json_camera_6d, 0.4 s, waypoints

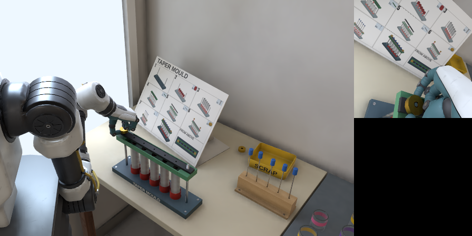R -182 53 1302, -1 82 57, 84 -30 46, 15, tips 17 26 106, 18 68 107, 7 44 65, -10 41 58, -22 41 53. Base. Camera 1729, 1 -83 -56
{"arm": {"position": [-0.182, 0.053, 1.302], "rotation": [-0.545, -0.480, 0.688, 0.838, -0.300, 0.456], "gripper": 0.015, "thumb": [0.017, 0.026, 0.106], "index": [0.018, 0.068, 0.107], "middle": [0.007, 0.044, 0.065], "ring": [-0.010, 0.041, 0.058], "little": [-0.022, 0.041, 0.053]}, "base": [0.000, 0.000, 0.000]}

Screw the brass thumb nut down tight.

{"arm": {"position": [-0.182, 0.053, 1.303], "rotation": [-0.634, -0.443, 0.634, 0.773, -0.350, 0.529], "gripper": 0.017, "thumb": [0.017, 0.025, 0.106], "index": [0.018, 0.069, 0.107], "middle": [0.007, 0.043, 0.070], "ring": [-0.010, 0.040, 0.061], "little": [-0.022, 0.041, 0.055]}, "base": [0.000, 0.000, 0.001]}
